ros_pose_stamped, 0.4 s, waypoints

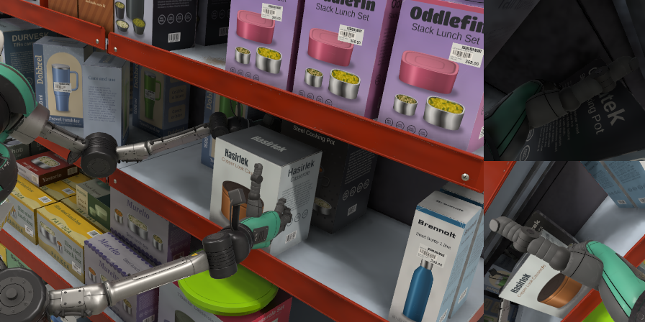R 618 -62 1281, -15 99 -6, 99 14 -9, 80, tips 123 19 41, 22 111 122, 4 117 123, -13 112 120, -29 103 103. L 775 302 1295, 87 -49 -7, -48 -87 11, 84, tips 123 -19 41, 22 -115 120, 4 -121 122, -13 -113 120, -29 -103 103. Camera 480 -1070 1832, 9 91 -41, 99 -6 10
right_pose: {position: {x: 0.6181, y: -0.0621, z: 1.2813}, orientation: {x: -0.499, y: -0.530, z: -0.424, w: 0.539}}
right_gripper: {position: 0.0800}
right_thumb: {thumb_x: 0.1233, thumb_y: 0.0190, thumb_z: 0.0412}
right_index: {index_x: 0.0216, index_y: 0.1112, index_z: 0.1220}
right_middle: {middle_x: 0.0039, middle_y: 0.1169, middle_z: 0.1233}
right_ring: {ring_x: -0.0134, ring_y: 0.1125, ring_z: 0.1197}
right_little: {little_x: -0.0290, little_y: 0.1030, little_z: 0.1028}
left_pose: {position: {x: 0.7748, y: 0.3019, z: 1.2946}, orientation: {x: 0.716, y: -0.143, z: 0.650, w: 0.210}}
left_gripper: {position: 0.0841}
left_thumb: {thumb_x: 0.1232, thumb_y: -0.0189, thumb_z: 0.0411}
left_index: {index_x: 0.0220, index_y: -0.1151, index_z: 0.1202}
left_middle: {middle_x: 0.0038, middle_y: -0.1209, middle_z: 0.1224}
left_ring: {ring_x: -0.0133, ring_y: -0.1133, ring_z: 0.1198}
left_little: {little_x: -0.0290, little_y: -0.1029, little_z: 0.1028}

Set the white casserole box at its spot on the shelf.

right_pose: {position: {x: 0.6191, y: -0.0645, z: 1.2802}, orientation: {x: -0.499, y: -0.529, z: -0.424, w: 0.539}}
right_gripper: {position: 0.0802}
right_thumb: {thumb_x: 0.1238, thumb_y: 0.0190, thumb_z: 0.0413}
right_index: {index_x: 0.0221, index_y: 0.1126, index_z: 0.1212}
right_middle: {middle_x: 0.0040, middle_y: 0.1170, middle_z: 0.1233}
right_ring: {ring_x: -0.0135, ring_y: 0.1127, ring_z: 0.1196}
right_little: {little_x: -0.0282, little_y: 0.1043, little_z: 0.1022}
left_pose: {position: {x: 0.7784, y: 0.2592, z: 1.2952}, orientation: {x: 0.696, y: -0.222, z: 0.622, w: 0.281}}
left_gripper: {position: 0.0664}
left_index: {index_x: 0.0213, index_y: -0.1101, index_z: 0.1221}
left_middle: {middle_x: 0.0044, middle_y: -0.1069, middle_z: 0.1260}
left_ring: {ring_x: -0.0136, ring_y: -0.1129, ring_z: 0.1195}
left_little: {little_x: -0.0282, little_y: -0.1044, little_z: 0.1022}
